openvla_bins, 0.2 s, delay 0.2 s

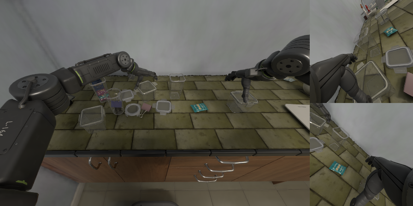R 317 -48 456, 0 72 69, -1 -69 72, 81, tips 13 -30 90, 18 108 91, 3 109 92, -11 109 90, -25 102 74. L -48 -104 650, 8 67 74, -84 44 -31, 81, tips 13 28 92, 18 -107 92, 3 -108 94, -11 -108 90, -25 -104 72. Base. Head 0 45. Camera 484, 0 -71 -71

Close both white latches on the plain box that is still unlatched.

128 128 128 128 128 128 255 128 128 128 128 128 128 128 128 128 128 128 128 128 128 128 127 132 134 128 128 128 255 128 128 128 128 128 128 128 128 128 128 128 128 128 128 128 128 128 128 128 128
